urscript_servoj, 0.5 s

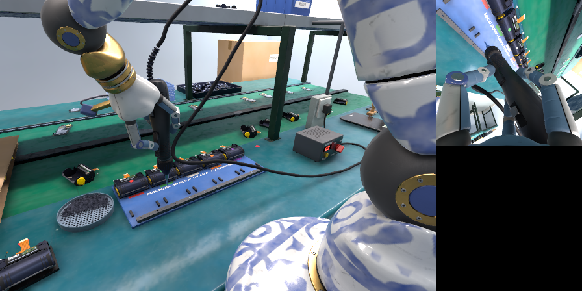R joints -15 22 18 109 -47 66 119, 488 78 195, 23 -53 -82, 40 -71 58, 39, tips 0 -36 146, 20 11 147, -21 11 147. Torso joints 479. Base. Camera 41 283 399, 69 -57 -44, -63 -78 3
servoj([-0.2578, 0.3847, 0.3134, 1.8980, -0.8132, 1.1466, 2.0828])
rq_move(185)
set_thumb([0.000, -0.036, 0.146])
set_index([0.020, 0.011, 0.147])
set_middle([-0.021, 0.011, 0.147])
set_torso([0.479])
set_base([0.000, 0.000, 0.0000])

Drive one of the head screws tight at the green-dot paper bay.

servoj([-0.2300, 0.5766, 0.2705, 1.5478, -0.8375, 1.2120, 1.8998])
rq_move(211)
set_thumb([0.000, -0.028, 0.144])
set_index([0.006, 0.004, 0.141])
set_middle([-0.007, 0.004, 0.140])
set_base([0.000, 0.000, -0.0001])
